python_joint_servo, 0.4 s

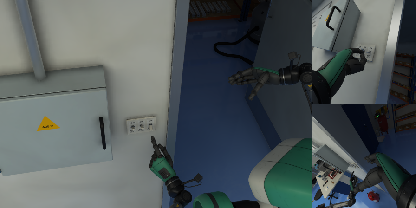R joints 65 27 -20 103 -96 83 -112, 456 -25 1419, -26 86 -44, 97 25 -8, 96, tips 15 -12 123, 21 106 124, 4 106 125, -13 107 122, -28 104 102. L joints 0 55 -40 124 -72 -73 150, 467 252 1125, 98 -12 -15, -19 -69 -70, 0, tips 33 -78 95, 28 -111 121, 5 -40 64, -10 -38 59, -22 -38 55. Torso joints 391. Camera -412 483 2251, 70 -16 -69, -20 -98 3
right.servo_j([1.137, 0.474, -0.345, 1.806, -1.678, 1.441, -1.947])
right.gripper.move(0.096)
right.move_thumb(0.015, -0.012, 0.123)
right.move_index(0.021, 0.106, 0.124)
right.move_middle(0.004, 0.106, 0.125)
right.move_ring(-0.013, 0.107, 0.122)
right.move_little(-0.028, 0.104, 0.102)
left.servo_j([0.001, 0.962, -0.691, 2.168, -1.255, -1.275, 2.618])
left.gripper.move(0.000)
left.move_thumb(0.033, -0.078, 0.095)
left.move_index(0.028, -0.111, 0.121)
left.move_middle(0.005, -0.040, 0.064)
left.move_ring(-0.010, -0.038, 0.059)
left.move_little(-0.022, -0.038, 0.055)
torso.move(0.391)

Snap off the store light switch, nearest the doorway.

left.servo_j([-0.196, 1.061, -0.755, 2.254, -1.410, -1.445, 2.723])
left.move_index(0.028, -0.109, 0.122)
